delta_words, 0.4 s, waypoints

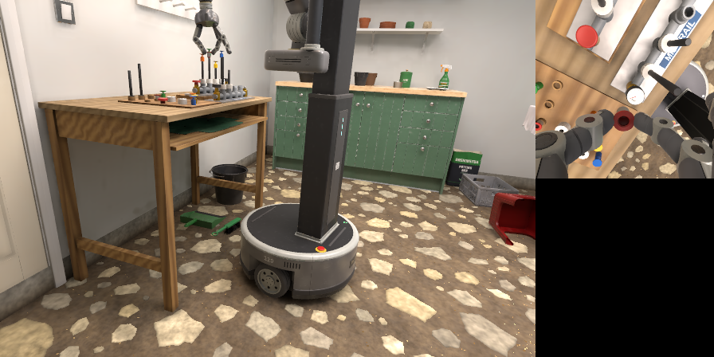R -290 -84 1664, 6 100 1, 99 -6 14, 21, tips 0 -24 175, 30 99 175, 0 20 178, -30 95 177. Base. Camera 999, 1 32 95, 100 -5 0

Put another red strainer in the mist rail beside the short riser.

R right 90 down 2 away 134 tipaway 0 close 14t500507498i500500500m500490497r500500500 B500500500
